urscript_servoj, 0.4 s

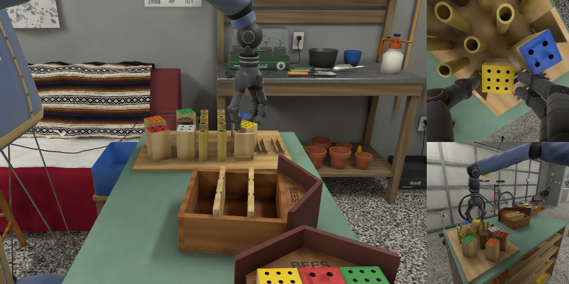R joints 111 4 -119 81 -66 24 120, 839 99 955, 0 0 -100, 69 72 0, 68, tips 0 -46 177, 15 44 178, -15 44 178. Torso joints 663. Base. Camera 719 -958 1319, 1 92 -38, 100 -1 0
servoj([1.9343, 0.0763, -2.0799, 1.4170, -1.1474, 0.4258, 2.1028])
rq_move(142)
set_thumb([0.000, -0.046, 0.177])
set_index([0.015, 0.044, 0.178])
set_middle([-0.015, 0.044, 0.178])
set_torso([0.663])
set_base([0.000, 0.000, 0.0000])

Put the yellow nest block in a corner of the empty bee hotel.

servoj([1.9258, 0.0764, -2.0804, 1.4158, -1.1445, 0.4191, 2.1027])
rq_move(141)
set_index([0.015, 0.045, 0.178])
set_base([0.000, 0.000, -0.0002])
